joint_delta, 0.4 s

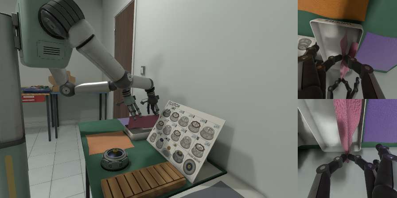R joints 46 -1 -29 47 -24 -77 -28, 723 -108 128, 26 -17 -95, 27 96 -9, 0, tips 0 -10 144, 23 78 145, 0 8 145, -23 77 145. L joints 15 -7 -28 88 -20 -85 -53, 548 -51 128, 27 -16 -95, 22 97 -10, 1, tips 0 -1 143, 23 -78 145, 0 -20 145, -23 -77 145. Torso joints 905. Base. Camera -93 -880 458, 68 71 -19, 73 -68 7

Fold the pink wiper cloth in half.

R528472481445522519499500t500505498i500500500m500491496 L491503536512482496481499t500495497i500500500m500508498r500499500 B500500500
